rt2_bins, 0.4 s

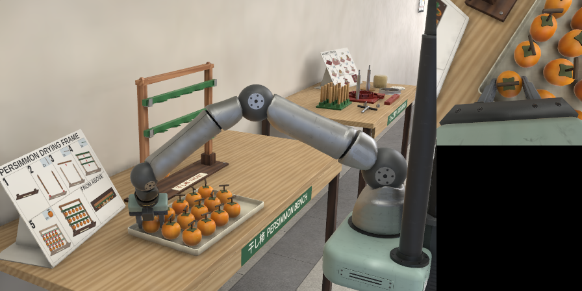R 669 199 30, 27 -42 -87, -84 -55 1, 54. Base. Camera -226 1328 714, 48 -83 -29, -86 -50 0

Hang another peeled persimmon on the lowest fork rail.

0 128 128 141 128 128 128 136 128 128 128
